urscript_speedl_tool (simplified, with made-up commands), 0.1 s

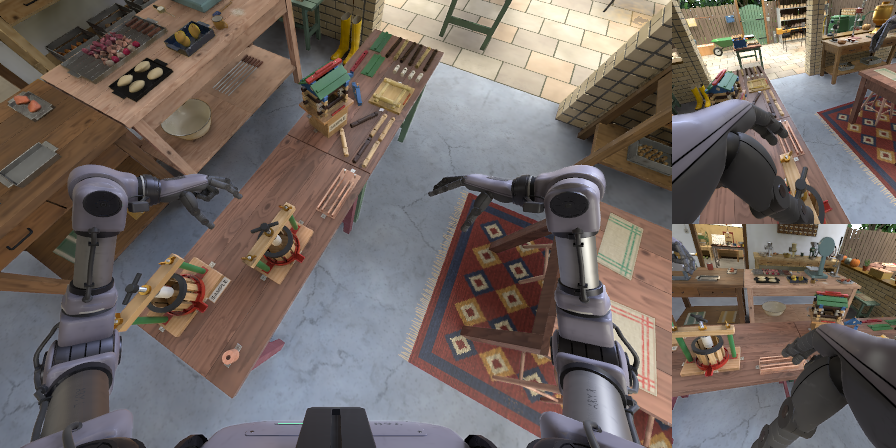R 292 523 245, -42 87 -25, -51 0 86, 96, tips 15 -12 123, 26 105 124, 5 106 125, -16 106 122, -40 102 103. L -290 522 245, 43 87 -26, -52 0 -86, 85, tips 15 3 124, 25 -96 126, 5 -97 126, -11 -40 66, -27 -38 59. Base. Head 0 69. Camera 981, 0 93 36, 100 0 0

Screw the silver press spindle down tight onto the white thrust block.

halt
